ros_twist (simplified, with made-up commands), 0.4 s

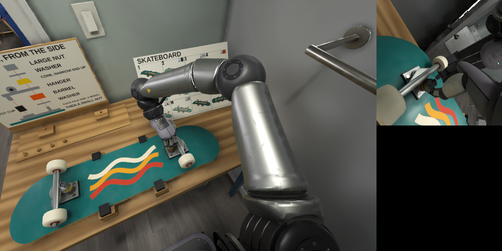R 443 -112 128, 0 0 -100, -97 -23 0, 15, tips 13 20 105, 13 59 106, 5 37 63, -8 34 55. Base. Head -25 52. Camera 120 -34 637, 56 -26 -79, -42 -91 0

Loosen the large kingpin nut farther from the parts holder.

twist: {linear: {x: -0.002, y: 0.000, z: -0.003}, angular: {x: 0.00, y: 0.00, z: 0.00}}
gripper: {position: 0.014}
thumb: {thumb_x: 0.000, thumb_y: 0.005, thumb_z: 0.000}
index: {index_x: 0.000, index_y: -0.005, index_z: 0.000}
middle: {middle_x: 0.000, middle_y: 0.000, middle_z: 0.000}
ring: {ring_x: 0.000, ring_y: 0.000, ring_z: 0.000}
cmd_vel: {linear: {x: 0.000, y: 0.000}, angular: {z: 0.000}}
head: {pan: 0.00, tilt: 0.00}
